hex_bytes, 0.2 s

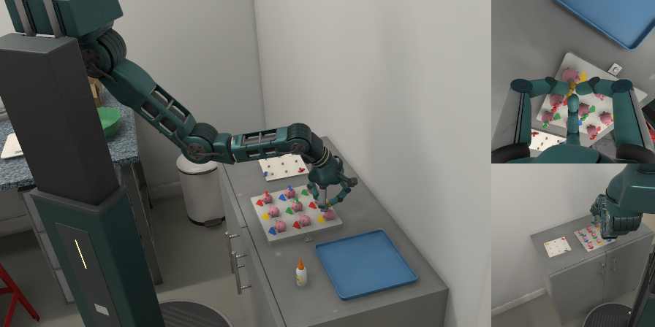R 135 883 1139, 0 100 -1, -98 0 -19, 11, tips 0 -15 136, 12 7 136, -12 7 136. Base. Camera 943, -6 53 84, 99 11 0

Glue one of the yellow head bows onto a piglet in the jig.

8137F2863807813843F2380080F7FD8008008008008007F4800800800
